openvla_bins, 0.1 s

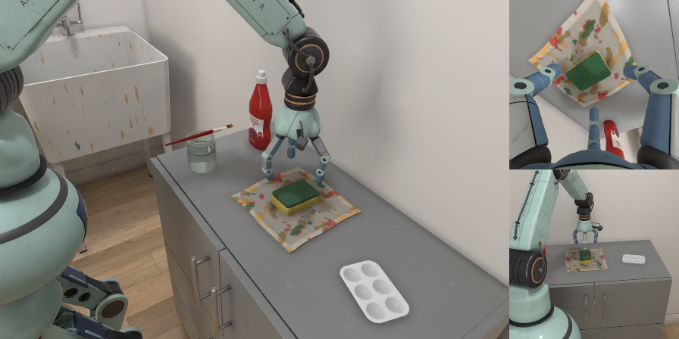R 83 -5 807, -2 81 58, -86 -32 41, 99, tips 0 -61 147, 48 28 147, -49 28 147. Camera 1380, 2 -81 -58

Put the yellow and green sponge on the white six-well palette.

130 131 131 128 125 126 168 128 132 128 125 127 128 131 127 128
